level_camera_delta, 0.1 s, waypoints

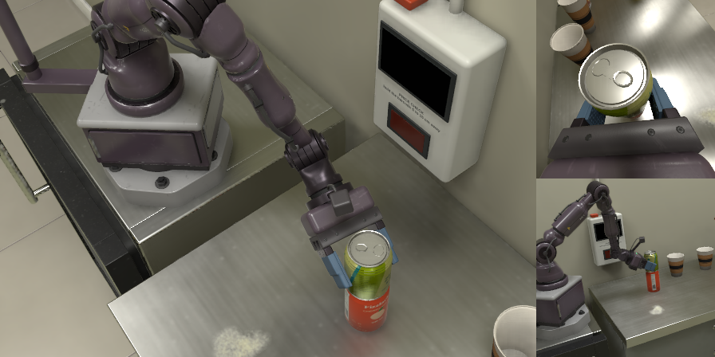R 59 805 457, 39 51 -77, -89 0 -45, 63. Camera 941, -7 79 61, 100 9 0

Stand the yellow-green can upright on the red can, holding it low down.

R500500500501500501531
